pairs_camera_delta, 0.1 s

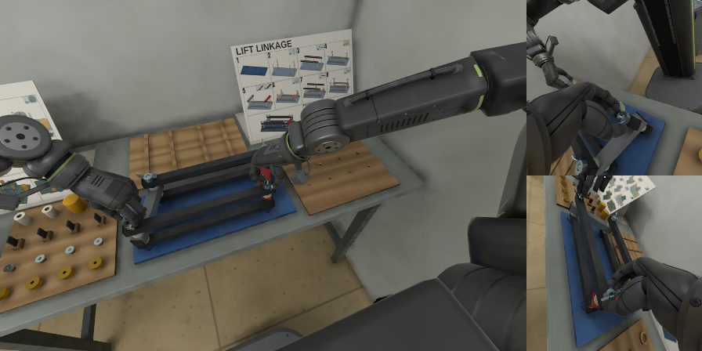R 8 16 525, 2 66 76, -89 -33 30, 23, tips 12 22 104, 20 57 105, 6 57 106, -8 34 55, -18 33 50. L -274 85 463, 0 64 77, -99 -12 10, 23, tips 13 -21 105, 20 -57 106, 5 -57 105, -8 -34 55, -18 -33 50. Base. Head -20 50. Camera 540, 0 -64 -77

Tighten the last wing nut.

R: position x=-4 y=-4 z=+0 rotation rx=+0.9 ry=+20.6 rz=+25.1 grip=-9 thumb thumb_x=+1 thumb_y=+9 thumb_z=-1 index index_x=+0 index_y=-4 index_z=-1 middle middle_x=-1 middle_y=-4 middle_z=-2 ring ring_x=+0 ring_y=+0 ring_z=-2 little little_x=+0 little_y=+0 little_z=-2 | L: position x=+3 y=+0 z=-1 rotation rx=-0.3 ry=+16.5 rz=+19.7 grip=-1 thumb thumb_x=-3 thumb_y=+0 thumb_z=+0 index index_x=+0 index_y=+2 index_z=-1 middle middle_x=+0 middle_y=+0 middle_z=+0 ring ring_x=+0 ring_y=+0 ring_z=+0 little little_x=+0 little_y=+0 little_z=+0 | base forward=+0 left=+0 turn_left=+0.0
